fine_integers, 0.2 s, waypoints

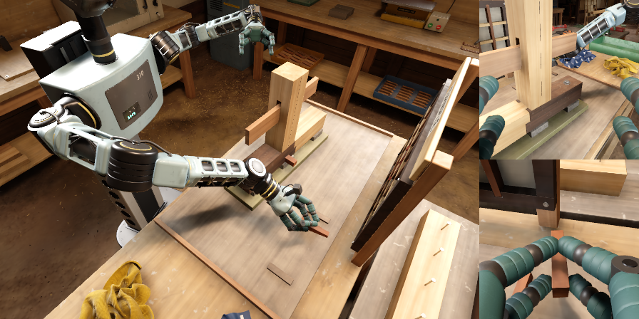R 728 -106 127, 86 -7 -51, -8 -100 1, 0, tips 19 -7 130, 19 6 130, -19 14 132, -19 -12 132. L 378 387 349, 40 -91 -13, -91 -41 3, 95, tips 19 56 131, 19 -55 131, -19 -55 131, -19 55 131. Base. Camera 688 -521 807, -26 61 -75, 92 38 0
72788,-10598,12666,26904,-978,15301,0,1861,-707,13029,1857,623,13049,-1857,1394,13170,-1857,-1248,13156,37847,38699,34930,16358,-10286,14062,9507,1864,5583,13065,1857,-5544,13108,-1857,-5544,13108,-1857,5541,13105,0,0,0

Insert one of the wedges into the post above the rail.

71179,-9417,19888,27744,995,15108,0,1845,-641,13000,1857,357,12937,-1857,782,12986,-1857,-597,12920,37783,38712,34950,16418,-10339,14029,9494,1863,5601,13062,1857,-5579,13100,-1857,-5595,13101,-1857,5573,13099,-62,18,2
